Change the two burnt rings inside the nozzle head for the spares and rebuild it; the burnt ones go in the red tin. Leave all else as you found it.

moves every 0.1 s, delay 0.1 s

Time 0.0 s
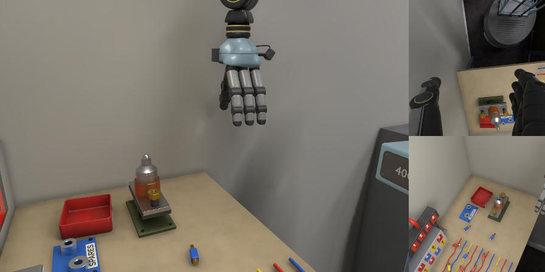C517 R519540437500600500527500404152t500408676i530590678m500590678r470590678e604400399

hold
Ri500503499r500503499
Ri500513494r500513494
Ri500520490r500520490
Ri500528482r500528482
Ri500522485r500522485
Ri500515489r500515489
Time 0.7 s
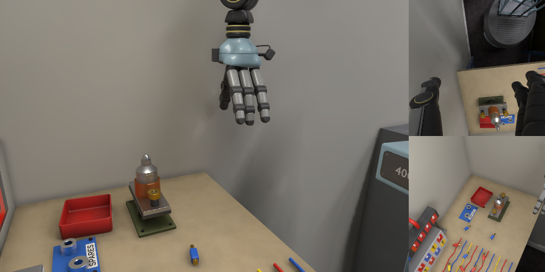C517 R519540437500600500527500404152t500407676i530613666m500590678r470613666e604400399

Ri500508494r500508494
hold
hold
R498501497500502500500t500504500m500497500
R494502492500506500500t500507500m500493500
R488503484499511500500t500510500m500490500
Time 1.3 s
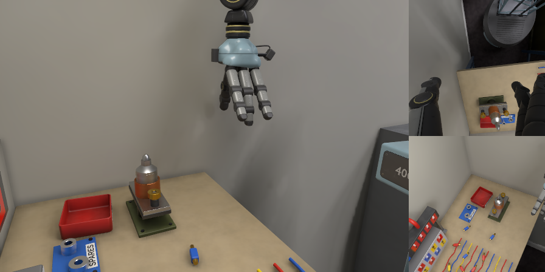C517 R519540436500600500525500403152t500409676i530624658m500588678r470624658e603400399

R482504476499516500500t500511500m500489500
R479506472500519500500t500510499m500490499
R478506470500520500500t500508499m500490499
R478506471500520500500t500507499m500489499
R478506471500520501500t500506500m500489500
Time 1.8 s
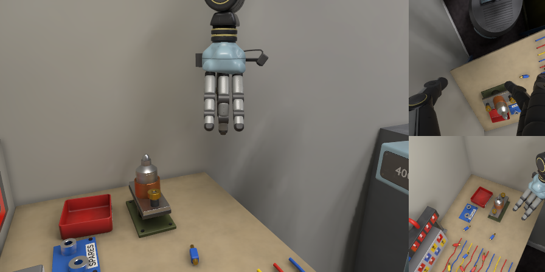C517 R509543423501600500494500400125t500424676i530624658m500571678r470624658e598401398

R478506471500520501500t500507500m500489500
R479506471500520500500t500507500m500489500
R479506471499520500500t500508500m500488500
R478506471499520500500t500509500m500488500
R478505471500520500500t500509500m500488498
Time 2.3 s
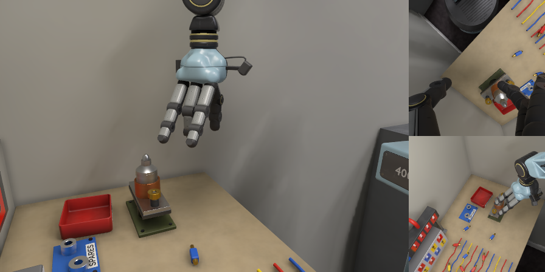C517 R498546408500600500458500409099t500433676i530624658m500555678r470624658e588403397

R478506471500520500500t500509500m500488492
R478506471500520501500t500509500m500488487
R479506471500520501500t500509500m500489485
R479506471499520500500t500509500m500490490
R478506472499520500500t500509497m500491494
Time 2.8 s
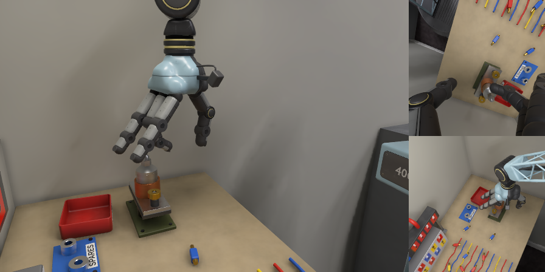C517 R486550392500600501427501431067t500445676i530624658m500535663r470624658e578406393

R480506474500518500500t500511492m500497498
R484504477500515501500t500512487m500497499
R489503483500511501500t500511484m500498500
R492502490500508500500t500510488
R495501495t500509493
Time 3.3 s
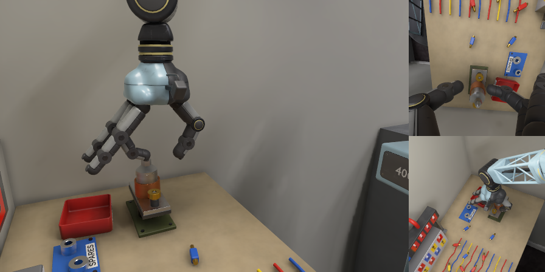C517 R478552380500600500411500454043t500462662i530624658m500529660r470624658e569410389

Rt500505501m500495498
Rt500507502i500498502m500481492r500498502
Rt500496500i500501499m500500501r500501499
Rt500499499m500505502
Rt500501499m500509504
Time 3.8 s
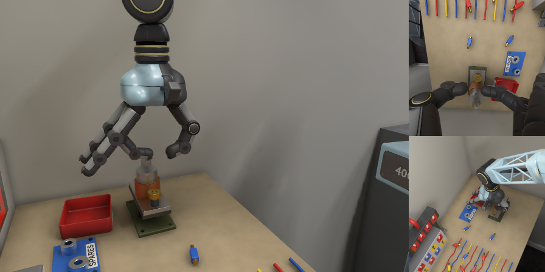C517 R477552380500600500410501456028t500469659i530623659m500520658r470623659e567410388

Ri500502498m500505501r500502498
hold
hold
R500505500500501501500i500503497r500503497
R499514500
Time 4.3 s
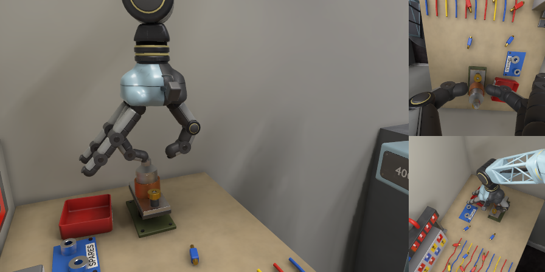C517 R477552380500600500410500456034t500471658i530622659m500527660r470622659e568410388

R498527500
R497539501499501500500
R498542501e474517509
R499537500e478516507
R500527500e484512504
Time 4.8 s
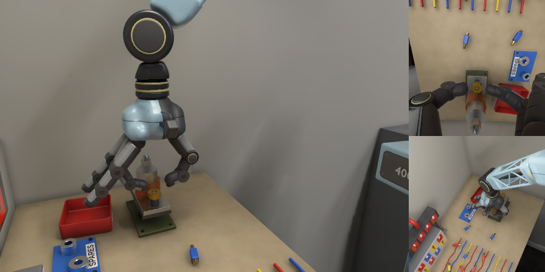C517 R476569380500600499410500457034t500471658i530622659m500527660r470622659e558416390

R500517499e490507501
R500508500e495503500
Re498501500
hold
R500500500
hold
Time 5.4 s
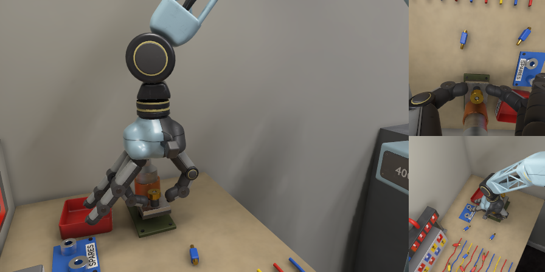C517 R476576380500600499410499457034t500471658i530622659m500527660r470622659e553419391

hold
R499500500
R492500495501500500500
R484500491
R485499501
R489499516
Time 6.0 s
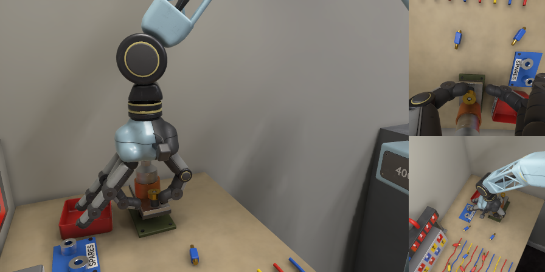C517 R472576377500600500410500457035t500469659i530622659m500528660r470622659e551421390

R486499524
R483500522500500500500t500506498
R504500518t500509497
R528499516t500508497
R530498504t500504498
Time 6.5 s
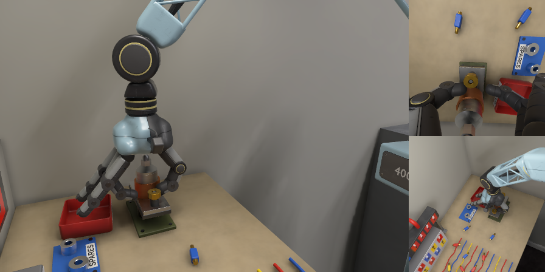C517 R471576388500600500409501458035t500470658i530622659m500528660r470622659e550422394

R516500489t500500499
R512502478t500499501
R515501476t500498501m500494499
R496499478m500490498
R472500482m500489497
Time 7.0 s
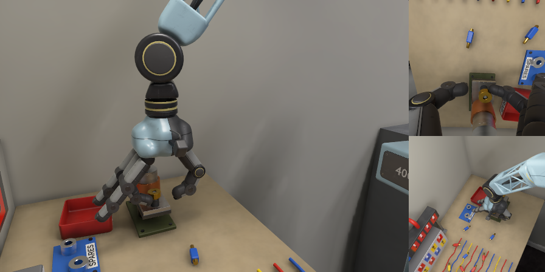C517 R480576381500600501409500458038t500471658i530622659m500532661r470622659e555418391

R470501497m500496499e484513505
R484500514m500501500e493508513
R486498524e496506514
R483500522t500506498
R504501518t500508497
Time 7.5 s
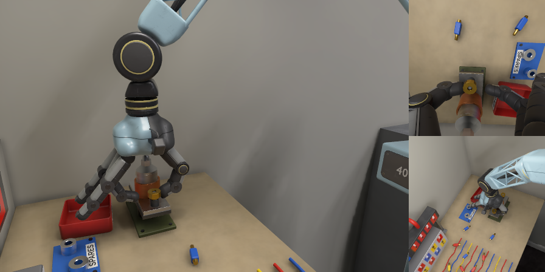C517 R470576384500600501409500458040t500464660i530622659m500527660r470622659e550422393

R529499516t500508497
R530498504t500504499
R516500488t500500501
R512502478t500499501
R515501476m500494498
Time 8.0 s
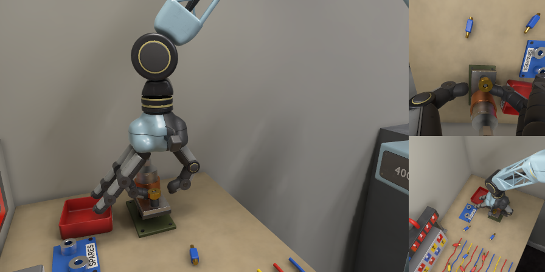C517 R477576386500600500409500458040t500471658i530622659m500534662r470622659e555419394

R496499478t500499500m500490497
R472500482m500489497
R470501497m500496499
R483500514m500500501
R485498523m500502501
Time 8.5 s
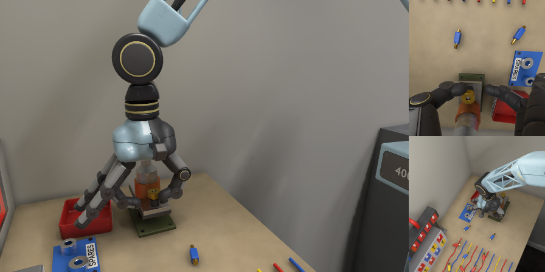C517 R472576379501600501409501458036t500466659i530622659m500525659r470622659e550421390

R484501522t500506499
R504501518t500509497
R529499516t500509497
R530498504t500504499
R516500489t500500501
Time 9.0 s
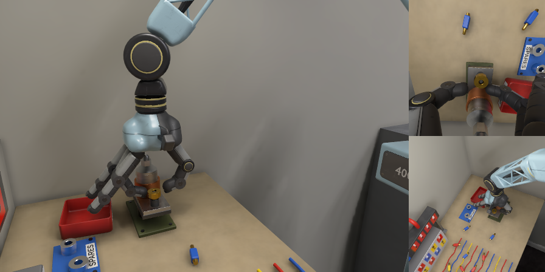C517 R476575389500600500409500458033t500472657i530622659m500528660r470622659e553421395

R512502478t500498501
R515501475m500494498
R496499478m500490497
R472500482m500489497
R470501497m500497499
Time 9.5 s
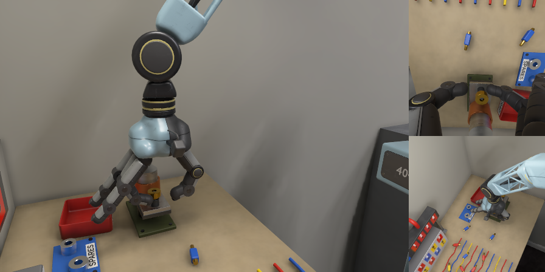C517 R477575379500600501409500458034t500471658i530622659m500528660r470622659e555418390

R483500514m500501500e492509512
R486498524
R484500523t500506498
R504501518t500509497
R528499515t500508497
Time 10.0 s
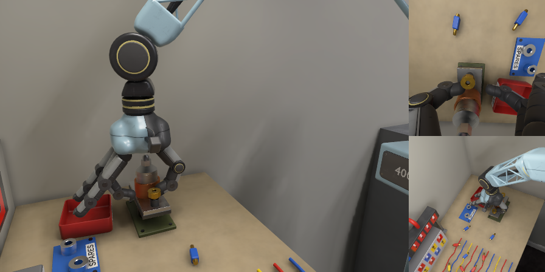C517 R468576386500600500409500458038t500467659i530622659m500528660r470622659e550423394

R530499504t500504499
R516500489t500499500
R512501478m500498500
R515501475m500494499
R496500478m500490498
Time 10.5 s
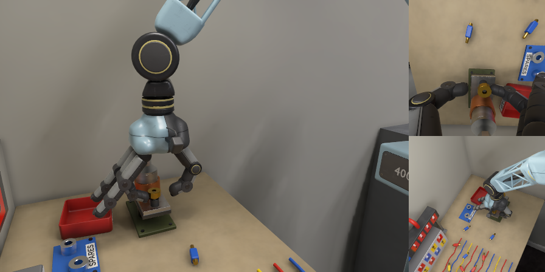C517 R479575383500600500409500458042t500471658i530622659m500536662r470622659e555418393

R472500482m500489497
R470500497m500496499
R484500514m500501500
R486498523t500503500
R484501522t500506499
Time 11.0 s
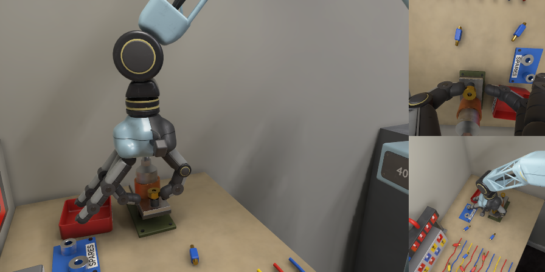C517 R472575381500600501409501458039t500464659i530622659m500526660r470622659e551421390

R504501519t500509498
R528499516t500509497
R529498504t500504499
R516500488t500499500
R512502478
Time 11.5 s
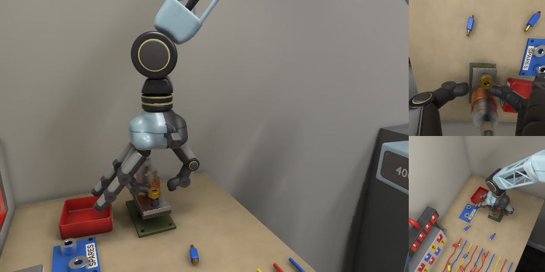C517 R477575388499600500409499458036t500472657i530622659m500531661r470622659e555419394

R519501478m500494498
R515500488m500490498
R507500497m500489497
Rm500491497
R500500501
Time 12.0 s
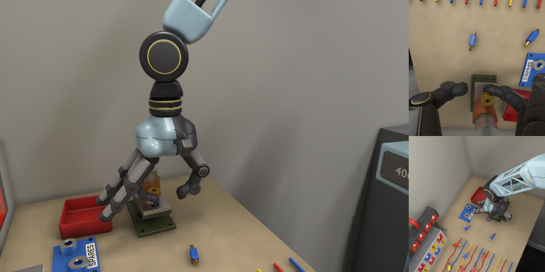C517 R482575381500600501409500458036t500470658i530622659m500529661r470622659e557417390

R497500499m500494498
R481500492e488508502
R466500488
R469500499m500500501
R483500514m500504501
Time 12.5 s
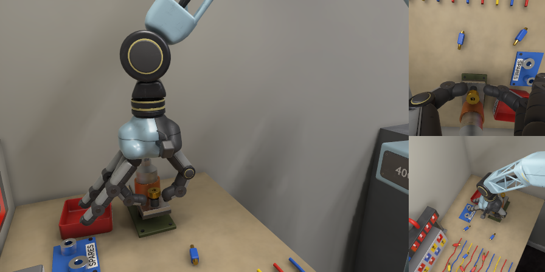C517 R473575378500600501409501458030t500470658i530622659m500523659r470622659e552420390

R486498522
R484500522t500507498m500504501
R504501519t500509497
R528500516t500509497
R530498504t500503499
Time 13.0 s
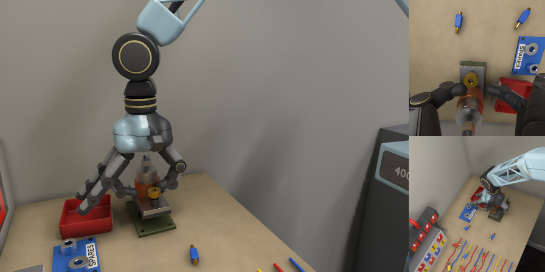C517 R471575388500600500409501458034t500470658i530622659m500527660r470622659e550422395

R516499488t500500501
R512501478t500498501
R515501475m500494498
R496500478m500490497
R472500482m500489497
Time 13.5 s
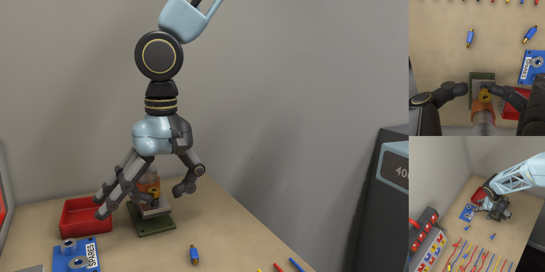C517 R480575381500600501409500458038t500471658i530622659m500532661r470622659e556418391

R470501497m500496499
R484500514m500501500
R486498523
R484501522t500506498
R504501519t500509497
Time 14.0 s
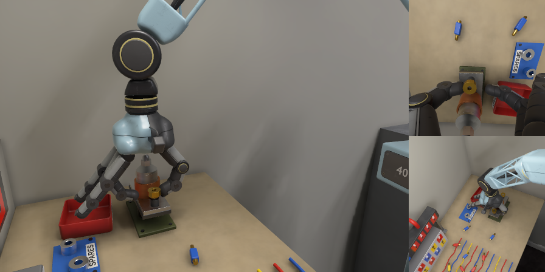C517 R469575384500600501409500458040t500464660i530623659m500527660r470622659e550422392

R528499516t500509497
R530498504t500504499
R516500488t500500501
R512502478e505495493
R515501476m500494499
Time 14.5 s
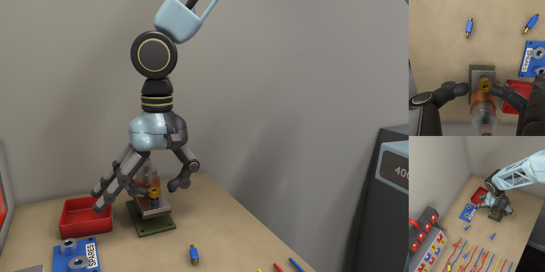C517 R477575386500600500409500458039t500472658i530623659m500534661r470623659e555418393

R496499479t500499500m500490498
R472500482m500490498
R470501497m500496499
R483500514m500501500
R486498524
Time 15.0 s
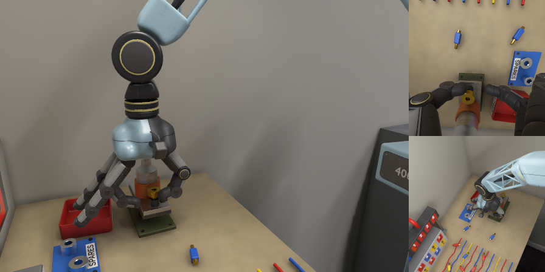C517 R472575378501600501409501458036t500467659i530623659m500526660r470623659e551421390

R484500522t500506498
R504501519t500509497
R528499516t500508497
R530498504t500504499
R516500488t500500501
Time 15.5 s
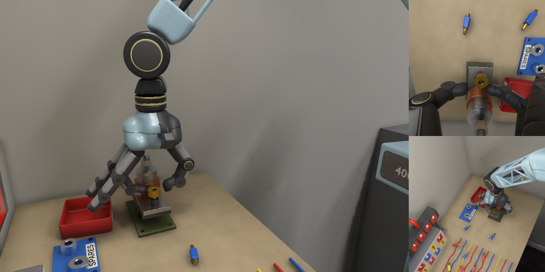C517 R476574389500600500409500458033t500471657i530623659m500528660r470623659e553420395

R512502478t500499501
R515501475t500498500m500494498
R496499478m500490498
R472500482t500499500m500489497
R469501497m500496499
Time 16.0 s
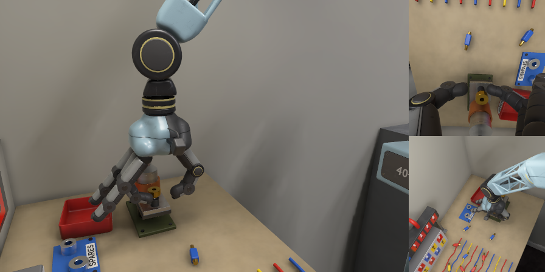C517 R477574379500600501409500458034t500471657i530623659m500528660r470623659e555418390

R483500514m500501500
R486498524m500502501
R483501522t500506499
R499502515t500508497e503501513
R521500511t500508498
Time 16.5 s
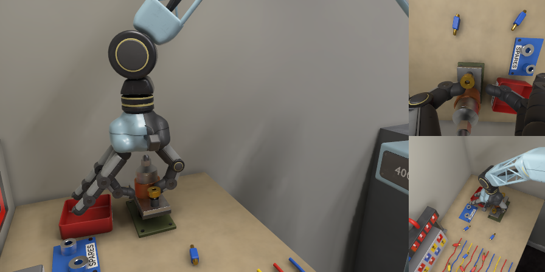C517 R468575386500600500409500458037t500467659i530623659m500527660r470623659e550422393

R527499503t500504499
R520500491t500501500
R516501482t500498500
R517501482m500497499
R501500485
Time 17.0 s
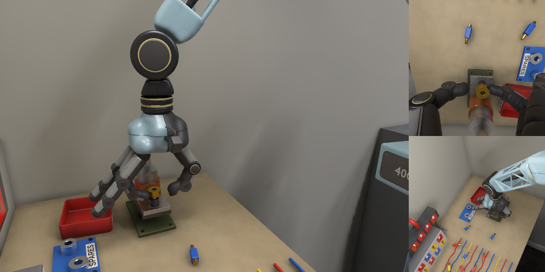C517 R478575383500600500409500458038t500471658i530623659m500533662r470623659e555418393

R483500487m500493498
R481497493499500500500m500497499
R492493502499500501500m500499500
R499489512499500502500m500501500
R499491516499500502500
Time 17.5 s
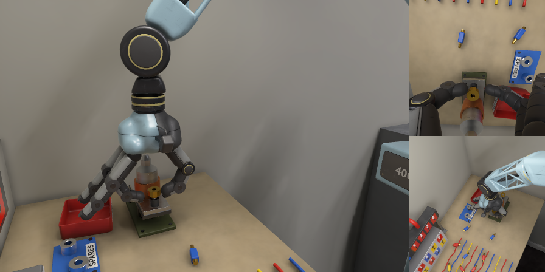C517 R474573380499600500409499458033t500470657i530623659m500527660r470623659e554419391

R499495511
R500498504
R500499500
hold
Rt500502500i500502498m500498500r500502498
R500501499t500505500m500495500
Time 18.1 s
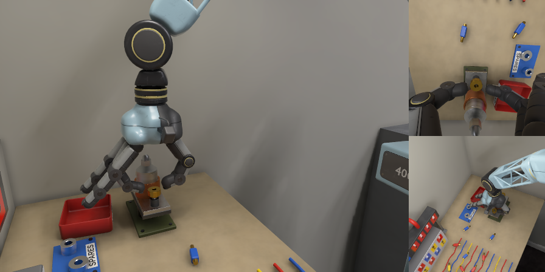C517 R474571384498600499409498458034t500470658i530623659m500527660r470623659e556418393

Rt500509500m500492500
R500501500t500511500m500490500
Rt500499500m500499500
Rt500500499i500501499m500496498r500501499
Rt500504496i500498502m500490494r500498502
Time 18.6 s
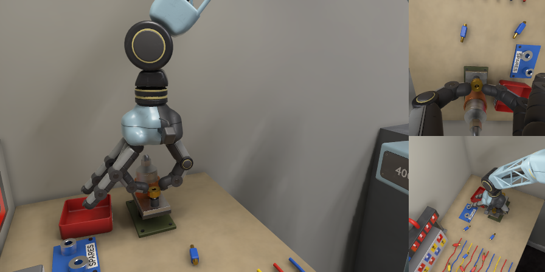C517 R474571384498600499409498458020t500477658i530622659m500520660r470622660e556418393

Rt500511494i500494505m500482490r500494505
R500500500i500492506m500483491r500492506
Rt500512494i500492506m500482491r500492506
Ri500494504r500494504
Ri500498501r500498501
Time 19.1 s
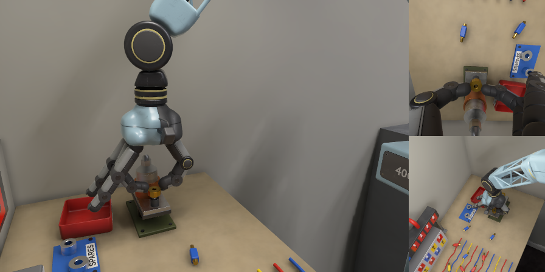C517 R474571384498600499409498458019t500476658i530611668m500519659r470611668e556418393

R500499500
R500498500500500501500i500502499r500502499
R500498500
R500498500
R500498500
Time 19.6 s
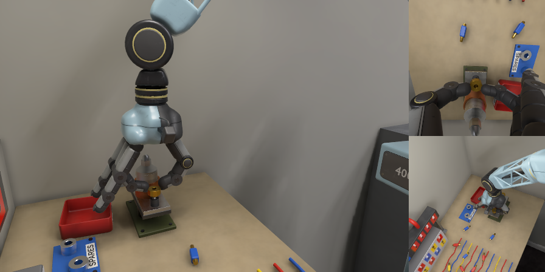C517 R474570384497600499409497458019t500476658i530605672m500518659r470605672e557418393

R500496500
R501489500
R502480500500501500500
R510466503500505500500
R520456507500511500500
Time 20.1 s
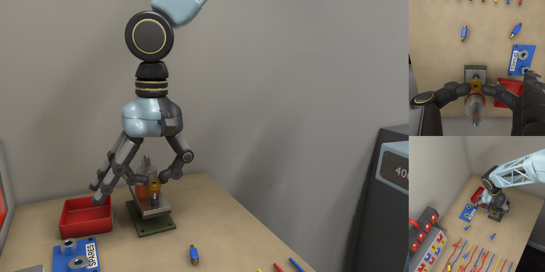C517 R474566384497600499409497458019t500476658i530607671m500518659r470607671e560415392

R535462513500520500500
R545475518499527499500
R550488520499530499500
R551498521500531499500
R547517519500528499500
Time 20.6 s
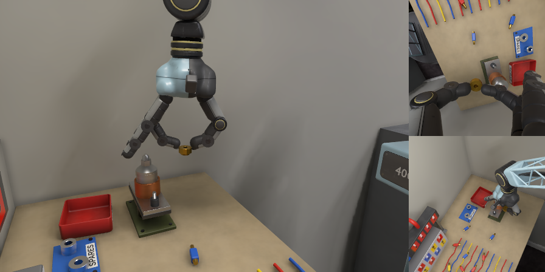C517 R492550391496600500400496495019t500476658i530607671m500518659r470607671e582403386

R539537516500524499500
R527554512500516499500
R516561507500510499500e461517518
R508558503501505499500e456521518
R504550502e458521513
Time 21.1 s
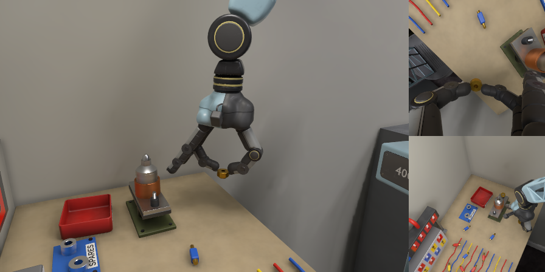C517 R510570399497600501405497532019t500476658i530607671m500518659r470607671e578405388

R501538500500500500500e466518507
R501529500t500509495m500486493e474515504
R500519500t500503498m500495498e483510502
R500511500t500499500i500501500m500501500r500501500e490506501
R500504500e496502500
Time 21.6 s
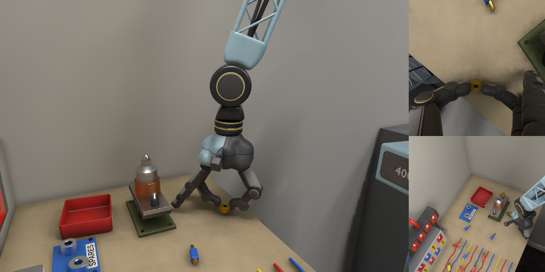C517 R511589399498600501406498533019t500476658i530607671m500518659r470607671e561414393

Rt500498500e499500500
Ri500501500m500502500r500501500
Rt500497500i500506496m500504500r500506496
R500499500t500499500i500511492r500511492
R500492500i500511491r500511491
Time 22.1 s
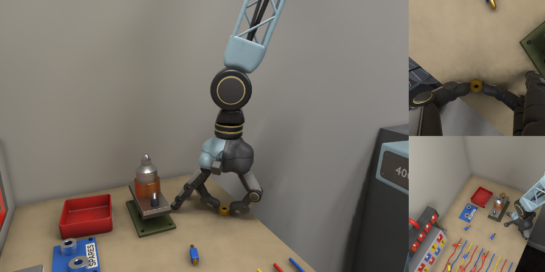C517 R511590399497600501406497533024t500474658i530610669m500521660r470610669e560415393

R500482500i500511492r500511492
R500465500i500508493r500508493
R499450500t500499500i500506495m500502500r500506495
R498441500500499500500t500496500m500505500
R495439501500497500500
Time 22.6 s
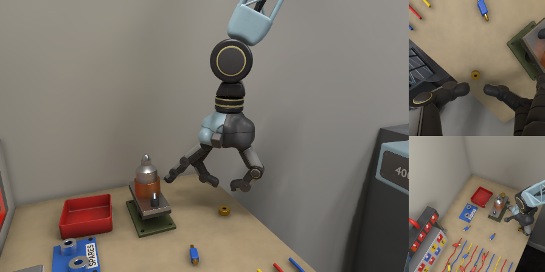C517 R511574399497600501406497533027t500474658i530623658m500524660r470623658e573408390

R491445502500496500500i500501499r500501499
R487456503500494499500
R479476506500491499500
R470494510499488499500
R459507513499483499500e468515523
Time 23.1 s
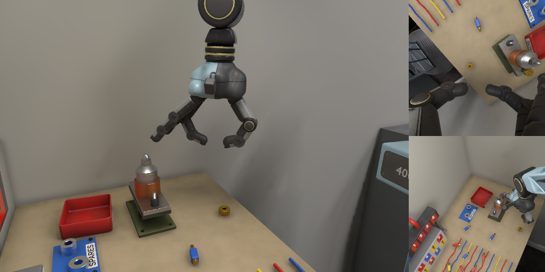C517 R504552401497600501403497522034t500470658i530624657m500528660r470624657e589401384

R451512516500479499500e459520529
R447515517500477500500e456524529
R446516517500477500500e457527527
R446515517500477500500e459529526
R448515517501478500500e462530525
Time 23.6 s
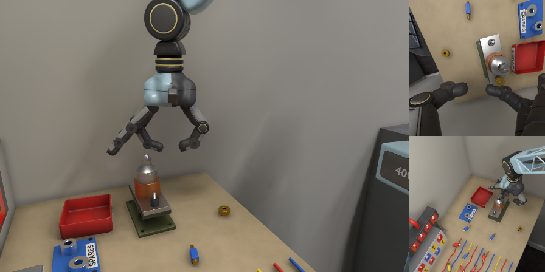C517 R477559409500600500401500483034t500470658i530624657m500528660r470624657e568412398

R456519514501481501500e466529521
R466524510500485501500
R481527506500492501500
R492527503
R499521500
